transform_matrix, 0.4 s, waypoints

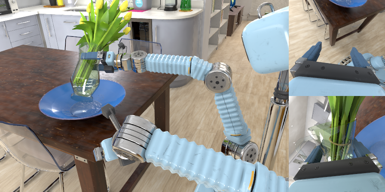R 704 -81 283, 96 29 -2, 18 -65 -74, 91. L 355 258 186, 58 -45 -68, -62 -79 -1, 94. Camera 27 675 625, 43 -77 -47, -89 -46 -5
right matrix: 0.229 0.178 0.957 0.704 -0.702 -0.651 0.289 -0.081 0.674 -0.738 -0.023 0.283; gripper: 0.091
left matrix: 0.530 -0.615 0.583 0.355 -0.419 -0.788 -0.451 0.258 0.737 -0.005 -0.675 0.186; gripper: 0.094

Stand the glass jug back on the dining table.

right matrix: 0.049 0.059 0.997 0.686 -0.421 -0.904 0.074 -0.219 0.906 -0.423 -0.019 0.305; gripper: 0.081
left matrix: 0.529 -0.615 0.585 0.354 -0.419 -0.788 -0.450 0.258 0.738 -0.007 -0.675 0.186
